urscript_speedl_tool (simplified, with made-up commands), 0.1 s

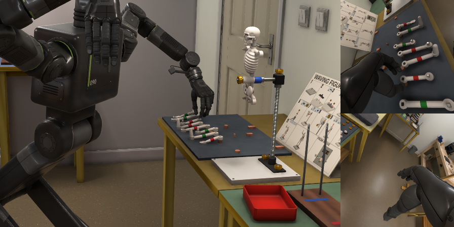R -125 188 1208, 0 100 0, 9 0 -100, 96, tips 15 -12 123, 21 106 124, 4 106 125, -13 107 122, -28 104 102. L 137 567 2197, 0 100 1, -55 -1 84, 28, tips 15 -26 124, 23 -68 126, 6 -69 125, -10 -40 66, -22 -39 60. Base. Camera 617, 1 25 97, 100 -3 0

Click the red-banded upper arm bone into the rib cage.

right: speedl(in_tool([0.000, 0.000, 0.000, 0.00, 0.00, 0.00]), a=5)
right: rq_move(0)
right: set_thumb([0.000, 0.000, 0.000])
right: set_index([0.000, 0.000, 0.000])
right: set_middle([0.000, 0.000, 0.000])
right: set_ring([0.000, 0.000, 0.000])
right: set_little([0.000, 0.000, 0.000])
left: speedl(in_tool([0.002, -0.008, 0.066, 0.00, 0.00, 0.00]), a=5)
left: rq_move(181)
left: set_thumb([0.000, 0.000, 0.000])
left: set_index([0.000, 0.000, 0.000])
left: set_middle([0.000, 0.000, 0.000])
left: set_ring([0.000, 0.000, 0.000])
left: set_little([0.000, 0.000, 0.000])
set_base([0.000, 0.000, 0.00])
